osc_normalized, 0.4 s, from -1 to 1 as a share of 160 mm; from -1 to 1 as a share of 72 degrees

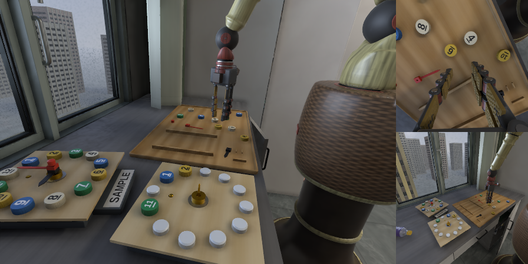R 505 79 91, -1 1 -100, -95 31 1, 40. Base. Camera 300 835 334, 34 -86 -39, -92 -38 5

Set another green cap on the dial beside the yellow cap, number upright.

[0.054, -0.619, -0.034, 0.003, -0.002, 0.150, 0.39, 0.000, 0.000, 0.000]
